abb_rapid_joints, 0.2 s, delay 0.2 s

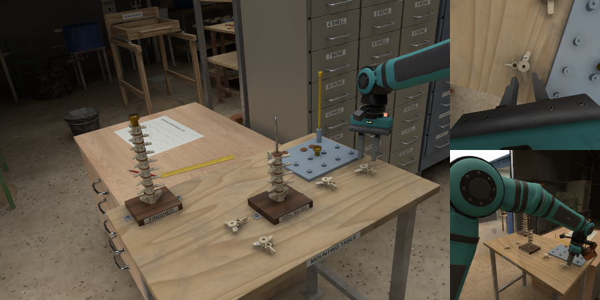R joints 27 19 95 11 74 51, 729 -292 42, -3 22 -97, 99 15 0, 29. Camera 338 740 605, 62 -66 -43, -76 -65 -10
MoveAbsJ [26.9,19.0,95.3,11.2,73.5,50.5], vmax, fine, tool0;
g_MoveTo 28.5;

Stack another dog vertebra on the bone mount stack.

MoveAbsJ [26.9,19.7,96.7,11.4,71.4,50.5], vmax, fine, tool0;
